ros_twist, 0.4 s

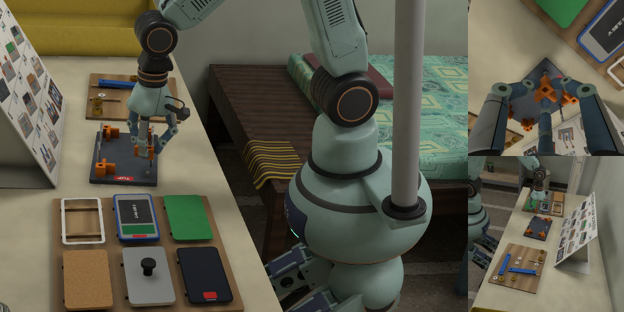R 381 19 79, 1 -1 -100, 99 12 1, 21, tips 0 -19 146, 15 9 146, -16 9 147. Base. Camera 607 1414 837, -25 -85 -47, -97 23 11

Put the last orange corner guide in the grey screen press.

twist: {linear: {x: 0.000, y: 0.002, z: -0.057}, angular: {x: 0.00, y: 0.00, z: 0.00}}
gripper: {position: 0.006}
thumb: {thumb_x: 0.000, thumb_y: 0.000, thumb_z: 0.000}
index: {index_x: 0.000, index_y: 0.000, index_z: 0.000}
middle: {middle_x: 0.000, middle_y: 0.000, middle_z: 0.000}
cmd_vel: {linear: {x: 0.000, y: 0.000}, angular: {z: 0.000}}
